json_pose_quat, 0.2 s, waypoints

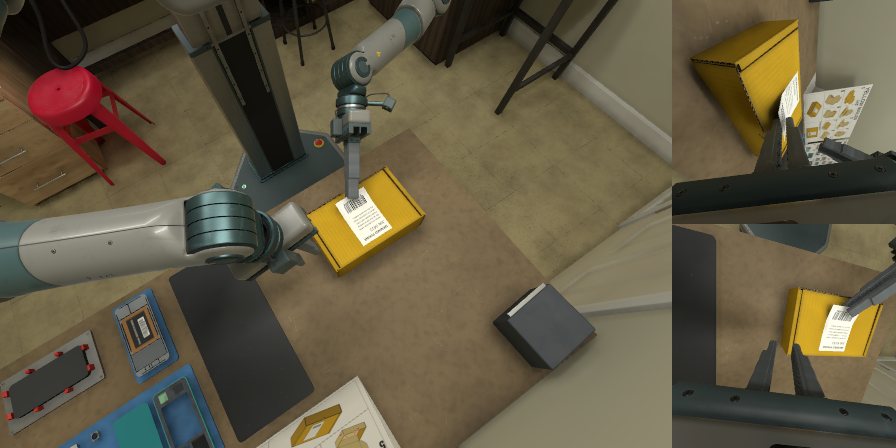R 557 -143 152, 0 25 -97, 1 97 25, 25. L 477 16 91, 74 -51 -44, 50 -1 86, 8. Base. Camera 737 -153 718, -33 15 -93, 55 84 -6
{"right": {"position": [0.557, -0.143, 0.152], "rotation": [0.002, -0.006, -0.992, -0.128], "gripper": 0.025}, "left": {"position": [0.477, 0.016, 0.091], "rotation": [0.499, 0.688, 0.496, 0.179], "gripper": 0.008}, "base": [0.000, 0.000, 0.000]}

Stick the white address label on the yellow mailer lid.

{"left": {"rotation": [0.498, 0.688, 0.497, 0.179], "gripper": 0.015}}
